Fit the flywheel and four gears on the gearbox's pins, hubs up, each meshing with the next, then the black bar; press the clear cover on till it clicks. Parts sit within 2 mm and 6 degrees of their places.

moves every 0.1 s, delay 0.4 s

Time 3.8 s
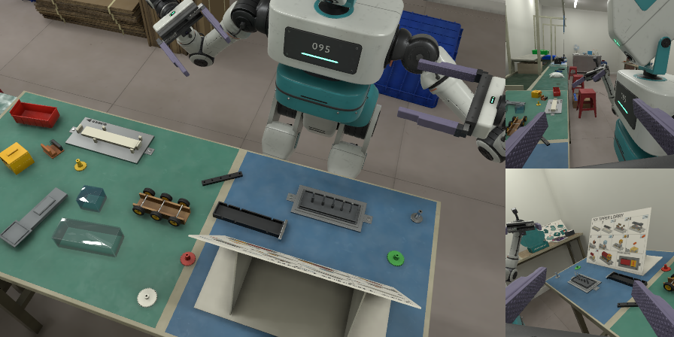C552 R472682484557515419422542454128e459738563 L586660432413510548545480587128e663714440

hold
R500498500 L500498500
R500493500e500493500 L500493500e500493500
R500487500e501486500 L500487500e500486500
R500481500e500481500 L500481500e500481500
R500476500e497478500 L500476500e500477498
R500474500e496476500 L500474500e501475498
R500478500e499478500 L500478500e501478500
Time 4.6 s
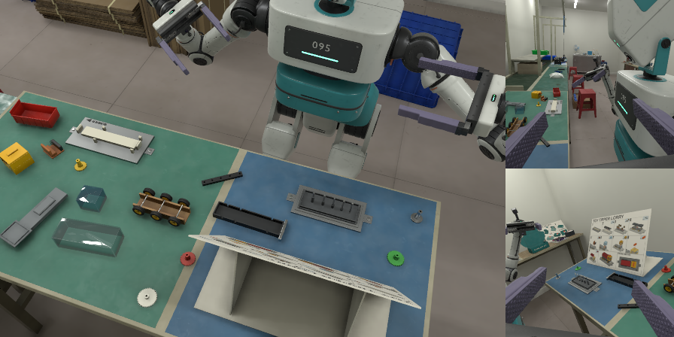C552 R472679484557515419422542453128e459737563 L586657432413509548545480587128e663713439

R500479500e500479500 L500479500e500479500
R500479500e500479500 L500479500e500480500
R500479500e500480500 L500479500e500480500
R500480500e501480500 L500480500e500480500
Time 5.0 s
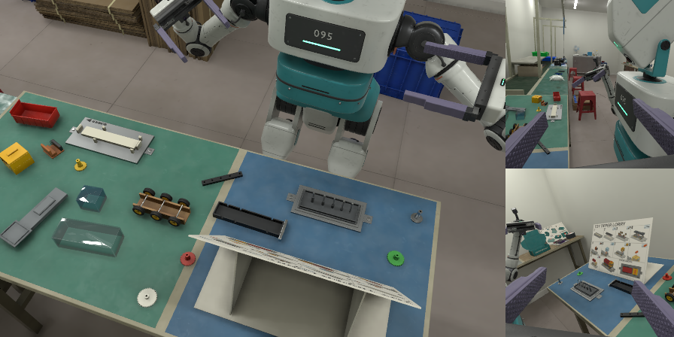C552 R473669484557516419422542454128e458727563 L586647432413510548545480587128e663703439

R500481500e501481500 L500481500e500481501
R500482500e502481500 L500482500e500482501
R500480500e501480500 L500480500e500480500
R500479500e500479500 L500479500e500479500
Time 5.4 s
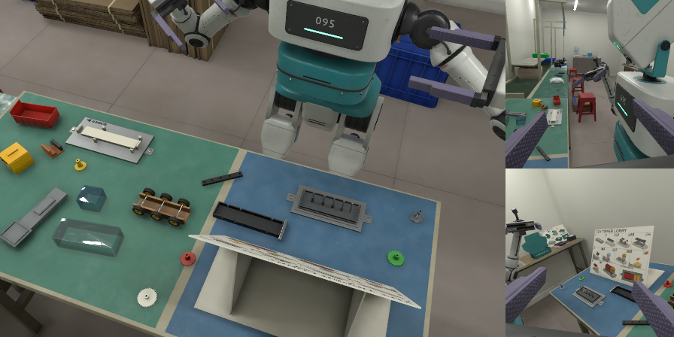C552 R473660484557516419422542454128e457718563 L586638432413510548545480587128e663694439

R500480500e500480500 L500480500e500480500
R500484500e503483500 L500484500e499484502
R500490500e506488500 L500490500e499489503
hold
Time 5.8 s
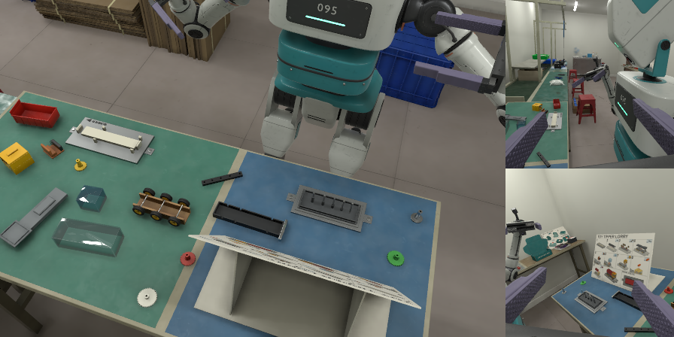C552 R473651484557516419422542454128e458709563 L586629432413510548545480587128e663685439

hold
hold
hold
hold
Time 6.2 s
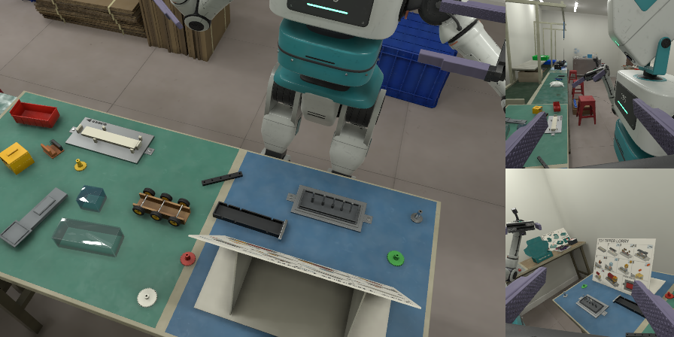C552 R473645484556515419422542454128e459701563 L586623432413510548545480587128e663678439

B500500502
B500500513
B500500528
L501500500 B500500536
B500500530
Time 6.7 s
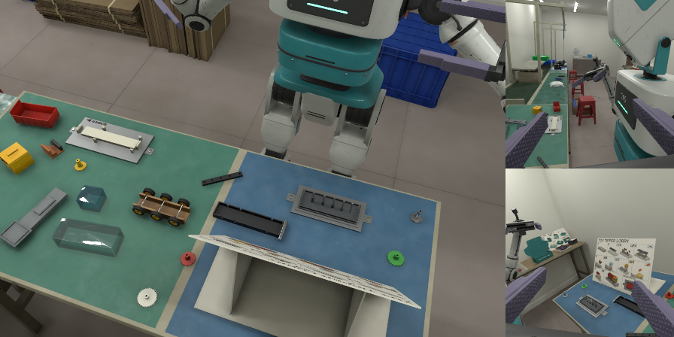C552 R473645484557516419422542454128e459701563 L586623432413510548545480587128e663678440

B500500515
B501500512
B503500524
B505500541
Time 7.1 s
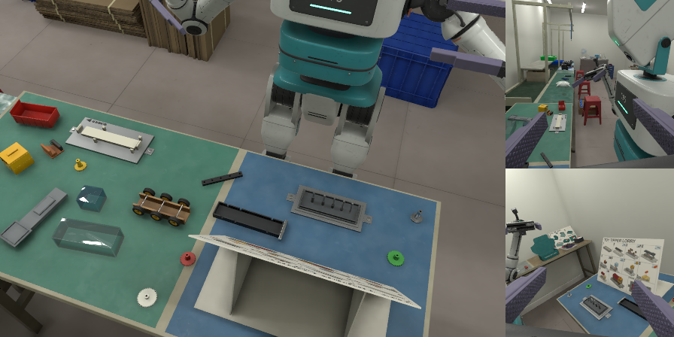C552 R475645478562516423425542448128e457701556 L593623434409509541539480590128e668678447

R501500498 B507500555
L501500500 B508501563
B508501567
B507500565
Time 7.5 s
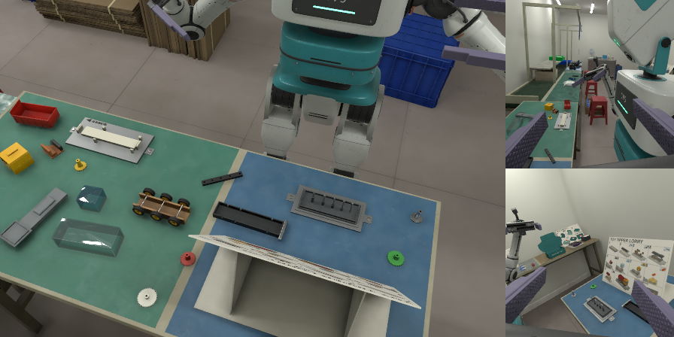C552 R478645473567515427429542444128e454701549 L597623436407510536533480592128e672678453

B506500558
B505500547
B504500533
B502500517
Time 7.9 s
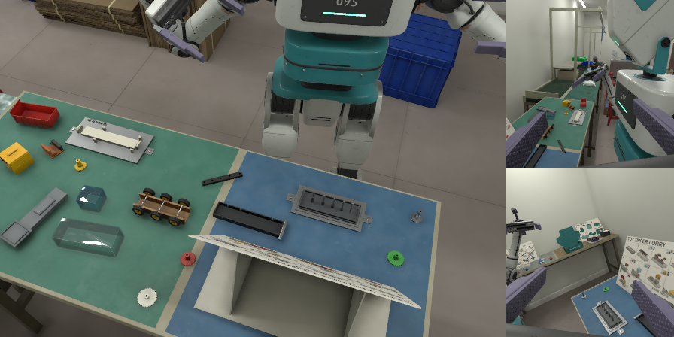C552 R487645455579516440440542432128e450701526 L612623440402510518516480597128e682678471

R499500501 L499500500
L499499500
hold
R500500500
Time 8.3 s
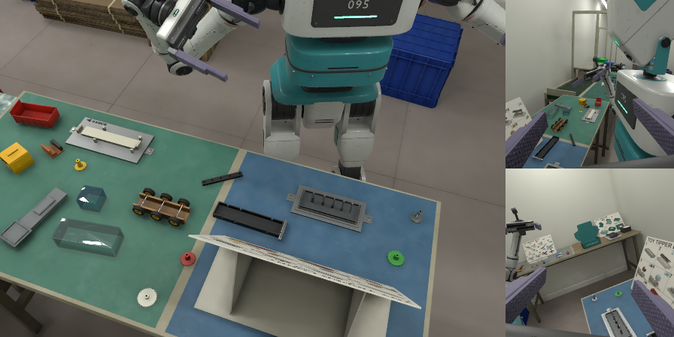C552 R497645442587516453451542424128e450701507 L623623447401509503501480598128e687678488

hold
L500500500
hold
hold
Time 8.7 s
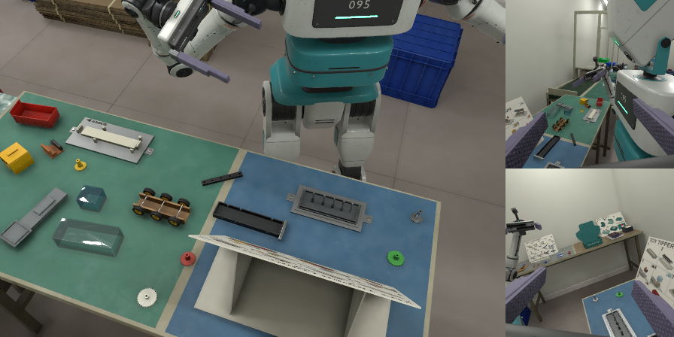C552 R498645442587515453451542423128e450701506 L623623447400510503501480598128e688678488

R508502490500499503460
R516505479501497507460
R524509471502496510460
R528513466501496511460
R533517465501495512460
R535520465501495512460
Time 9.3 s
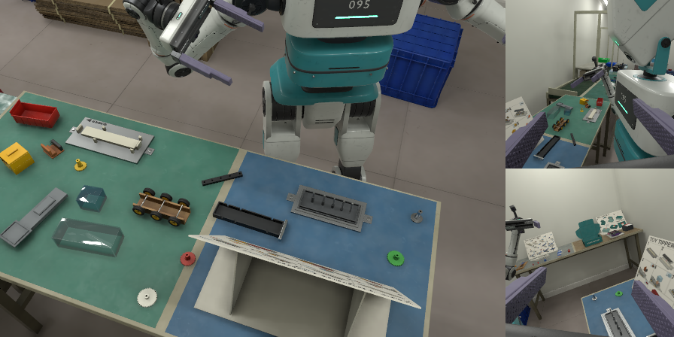C552 R500646439587518455451540423128e449701506 L623623447400510503501480598128e688678488

R536522468501496512460
R535522472500496511463
R526518481500497508500
R515512488500499505500
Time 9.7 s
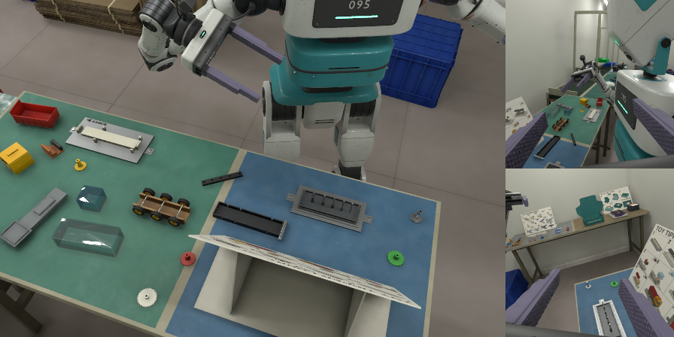C552 R513652425586534462451534420078e437688497 L623623447400510503501480598128e688678488

R512507493500499503500e492467494
R510506494500500503500e494466495
R509507493500500503500e497478492
R509507493500499502500e502494486
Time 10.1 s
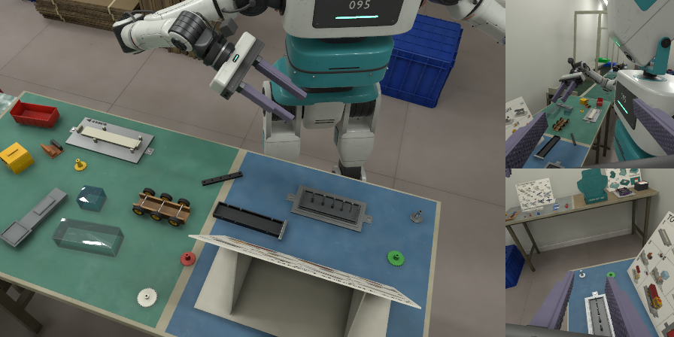C552 R526661415582547468452528417035e427666487 L623623447400510503501480598128e688678488

R509507493500499502500e506508481
R511508494500499503500
R521516490500498506500
R533525485500496509500
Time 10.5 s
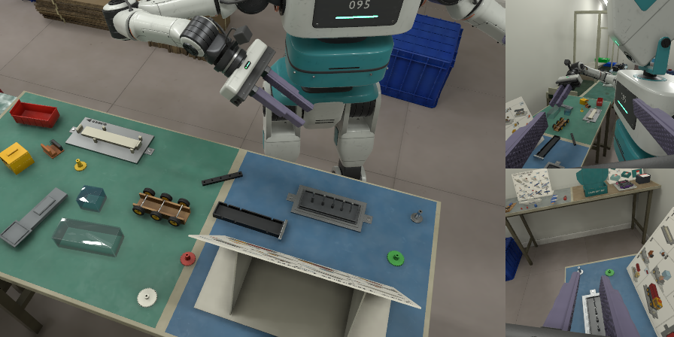C552 R530664412580551469451526417030e425653484 L623623447400510503501480598128e688678488

R541530484500496511500
R543532486500496512500
R542532490500496512500
R541534492500496511500
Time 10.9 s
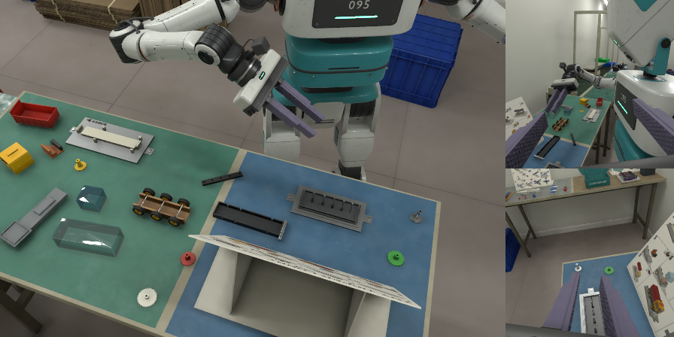C552 R538670408578556472452523415030e430661472 L623623447401510503501480598128e688678488

R541535494500496510500
R541535496500496510500
R541535498500496511500
R540536500500496510500
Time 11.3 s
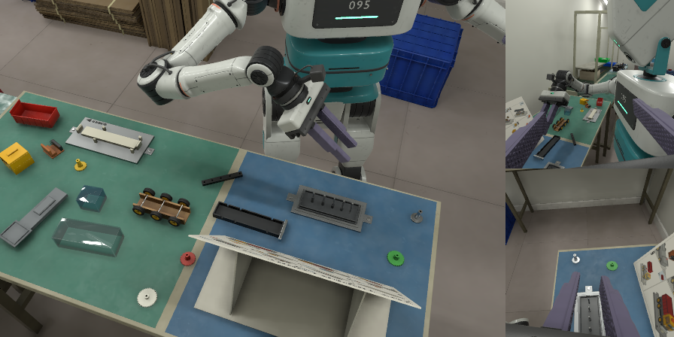C552 R557683403568569477455515412030e448671448 L623623447401510503501480598128e688678488

R539536501500496510500
R537535503499496509500
R533532504499497508500
R528528504500498507500
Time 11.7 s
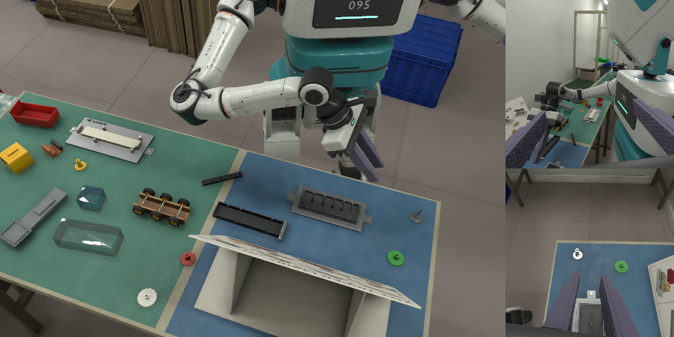C552 R575699401557580481459508409030e468675435 L623623447401510503501480598128e688678488

R521522504500498505500
R515516503500498503500
R508509502500499502500
hold
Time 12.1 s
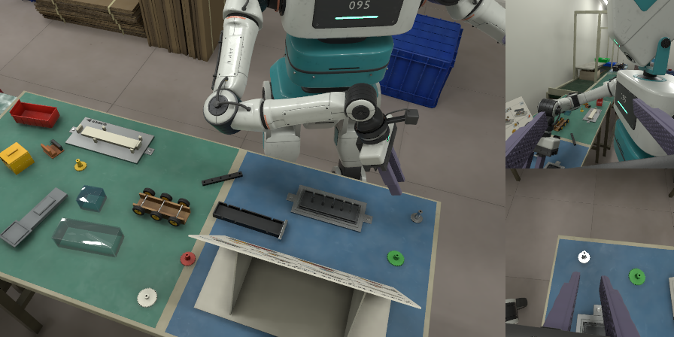C552 R591714403547587483464502407030e487677429 L623623447401510503501480598128e688678488

hold
hold
R506505498
R513512496
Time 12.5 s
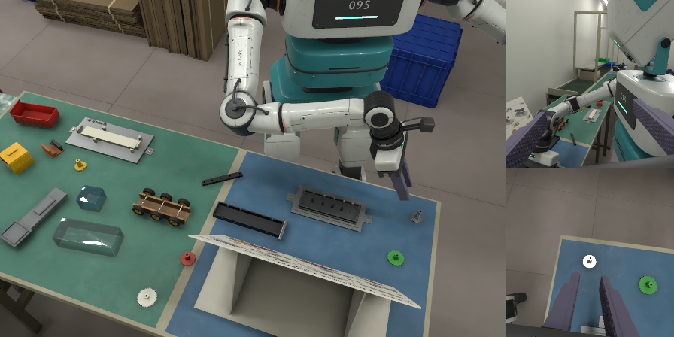C552 R596720404543589484466500406030e496678428 L623623447401510503501480598128e688678488

R517517495
R518520494
R517523494
R516524494
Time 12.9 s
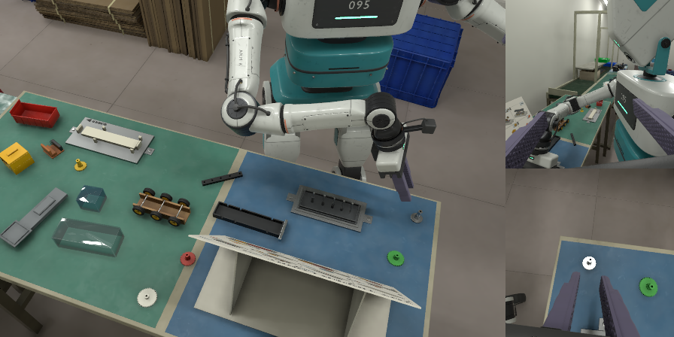C552 R598721403543589484466500406030e497678428 L623623447401510503501480598128e688678488

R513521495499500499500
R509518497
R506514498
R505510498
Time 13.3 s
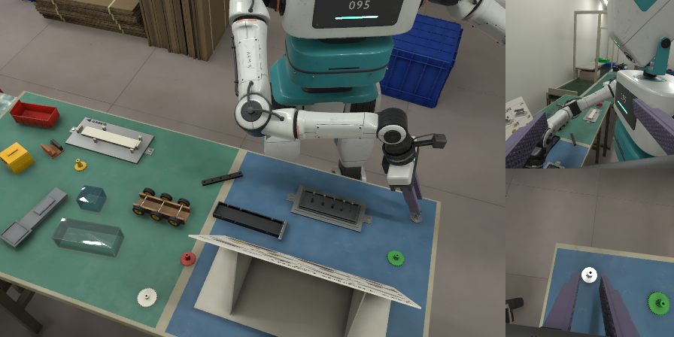C552 R606730401543589485466500406030e504680429 L623623447401510503501480598128e688678488

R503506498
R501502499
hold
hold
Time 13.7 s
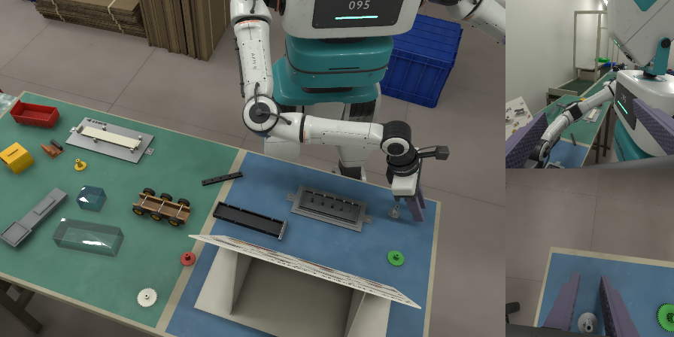C552 R609738399543589484466500406030e508683431 L623623447401510503501480598128e688678488

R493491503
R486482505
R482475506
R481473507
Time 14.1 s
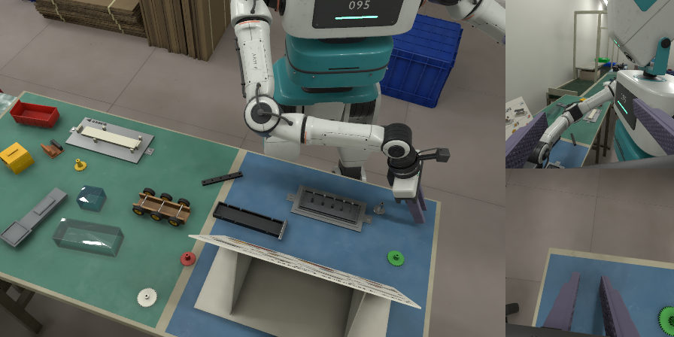C552 R610739399543589484466500406030e509683432 L623623447400510503501480598128e688678488

R481474508
R483477507
R486481505
R490486504
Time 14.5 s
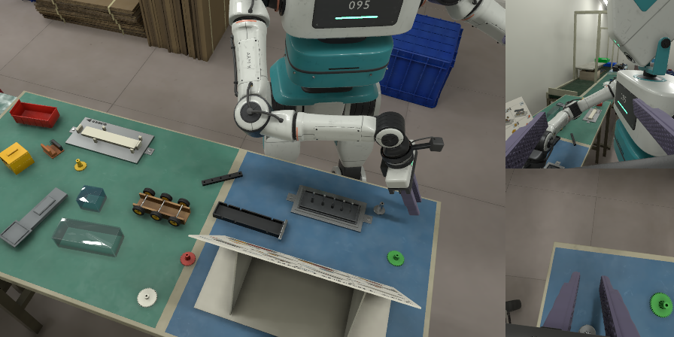C552 R604730401543589484466499406030e503681430 L623623447400509503501480598128e688678488

R494492502
hold
hold
hold
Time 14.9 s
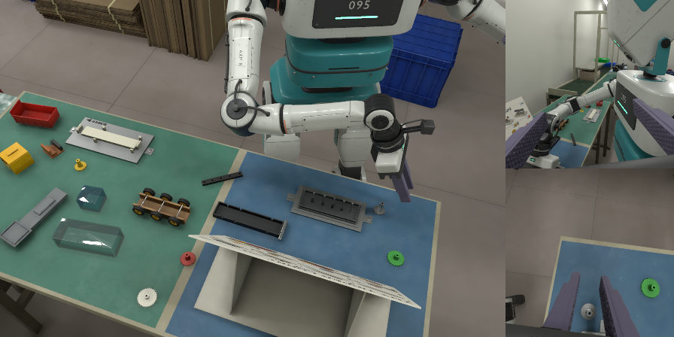C552 R597721404543589484466499406030e496678429 L623623447400509503501480598128e688678488

R492501502
R483503504
R476504505
R474505506
R475513505
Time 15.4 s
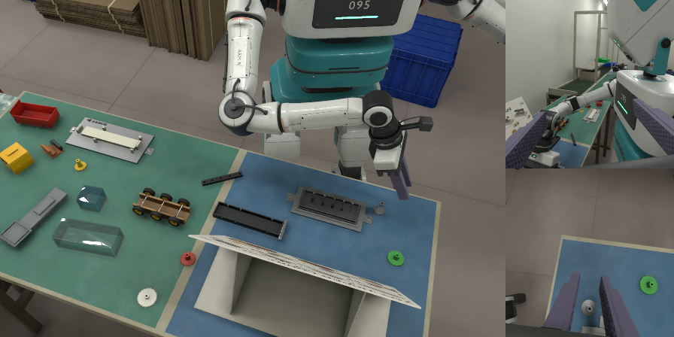C552 R596720404543589484466500406030e495677428 L623623447400509503501480598128e688678488

R480522503501500501500
R493527500
R505527497
R510523496
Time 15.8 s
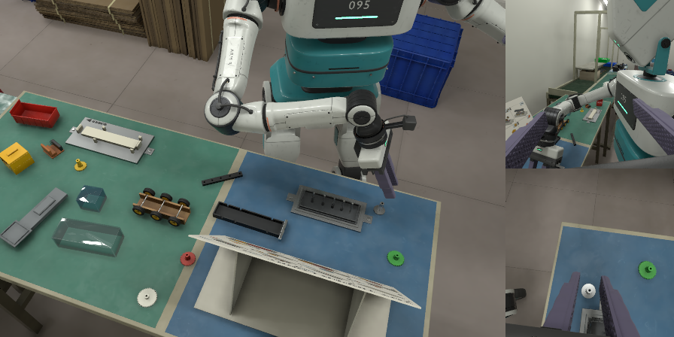C552 R587721406543589484466500406030e486679430 L623623447400510503501480598128e688678488

R509519497
R507515497
R506511498
R503506499
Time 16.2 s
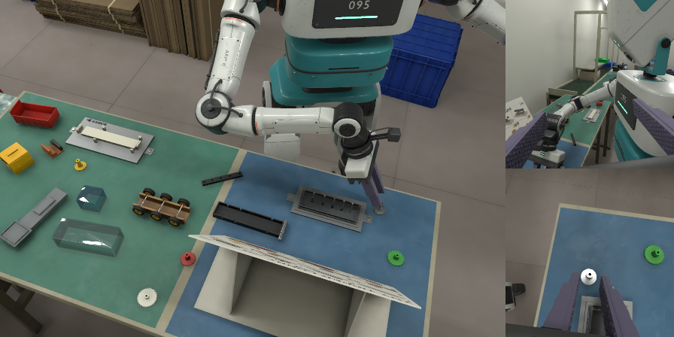C552 R583732406543589485466500406030e482683434 L623623447400510503501480598128e688678488

hold
hold
R500497500
R500496500
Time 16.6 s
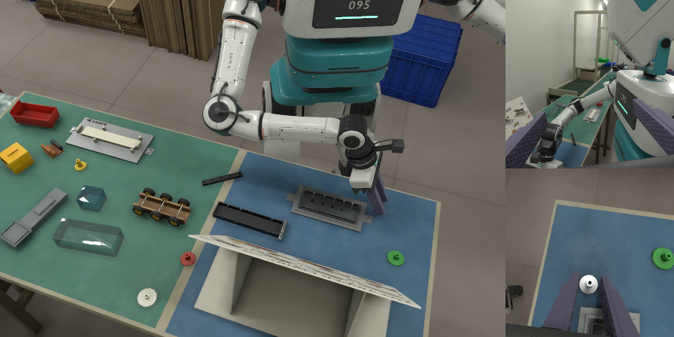C552 R586739405543589485466500406030e485686435 L623623447400510503501480598128e688678488

R500497500
R500499500
hold
hold
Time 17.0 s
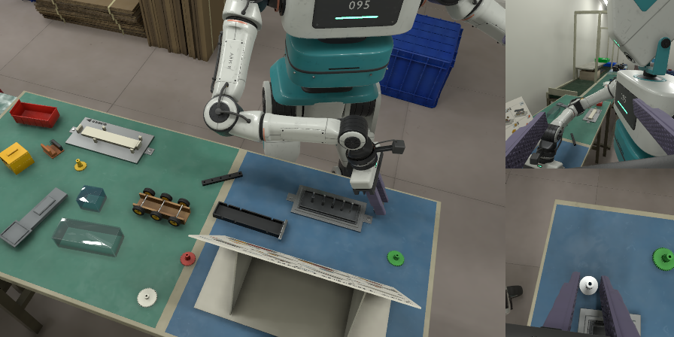C552 R586738405543589485466500406030e485686435 L623623447400510503501480598128e688678488

R500500500500500500470
hold
hold
hold
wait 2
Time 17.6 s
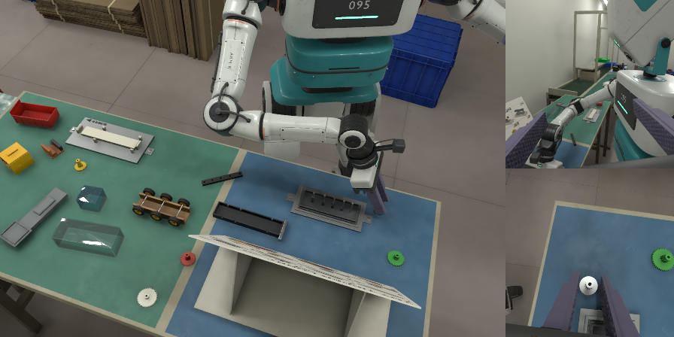C552 R586738405543589485466500406030e485685434 L623623447400510503501480598128e688678488

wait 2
R500487500
R499474500
R494465500
R487462501
R473468503e477490501
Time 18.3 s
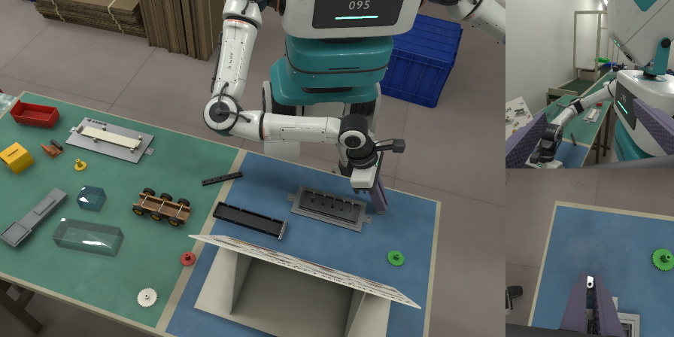C552 R586738405543589485466500406009e485685434 L623623447400510503501480598128e688678488

R460479505500499500500
R451490506
R449497506501499500500
R452500506
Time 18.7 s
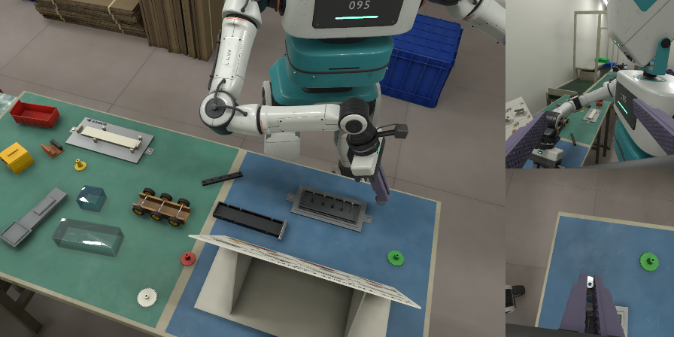C552 R584724405543589484466500406009e483680432 L623623447400509503501480598128e688678488

R457500505
R464498504
R471498503
R480499502
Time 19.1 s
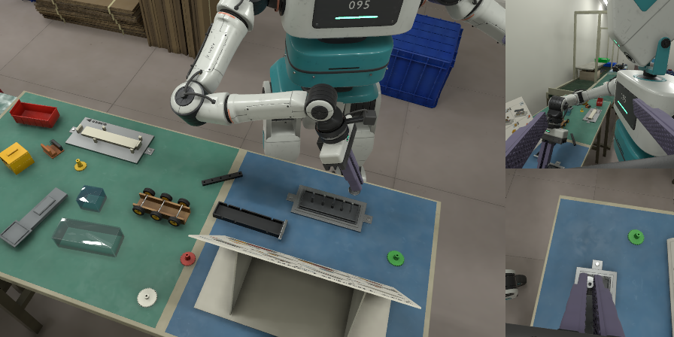C552 R564718407543589485467500406009e465677438 L623623447400509503501480598128e688678488

R487500502500499500500
R493500501
hold
hold
